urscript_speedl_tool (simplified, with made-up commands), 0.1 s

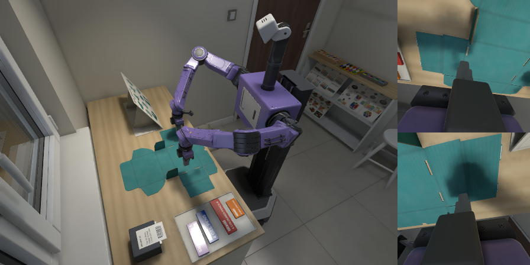R -116 955 1027, -1 100 -1, -42 0 91, 0. L -50 909 723, -1 100 -1, -42 0 91, 0. Base. Camera 1746, 1 69 73, 100 -2 0

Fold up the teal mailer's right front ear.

right: speedl(in_tool([-0.145, 0.054, 0.023, 0.00, 0.00, 0.00]), a=5)
right: rq_move(255)
left: speedl(in_tool([-0.210, -0.122, 0.032, 0.00, 0.00, 0.00]), a=5)
left: rq_move(255)
set_base([0.000, 0.000, 0.00])
